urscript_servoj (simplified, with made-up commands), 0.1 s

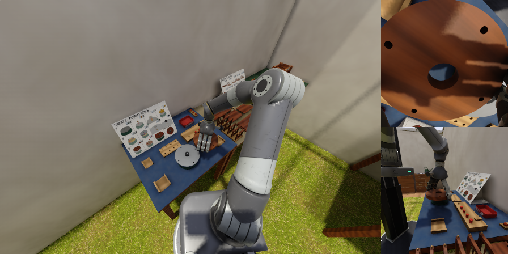R joints 30 40 35 110 -43 51 -150, 549 -6 945, -8 3 -100, -93 37 9, 152, tips 0 -104 168, 30 92 177, 0 97 174, -30 92 177. Torso joints 836. Base. Camera 18 150 1703, 66 -6 -75, -9 -100 0
servoj([0.5190, 0.6964, 0.6072, 1.9239, -0.7422, 0.8953, -2.6216])
rq_move(0)
set_thumb([0.000, -0.104, 0.168])
set_index([0.030, 0.092, 0.177])
set_middle([0.000, 0.097, 0.174])
set_ring([-0.030, 0.092, 0.177])
set_torso([0.836])
set_base([0.000, 0.000, 0.0000])

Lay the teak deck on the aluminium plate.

servoj([0.4754, 0.6424, 0.6412, 1.9909, -0.7144, 0.8837, -2.5448])
set_thumb([0.000, -0.078, 0.178])
set_index([0.030, 0.075, 0.183])
set_middle([0.000, 0.080, 0.180])
set_ring([-0.030, 0.075, 0.182])
set_base([0.000, 0.000, -0.0002])
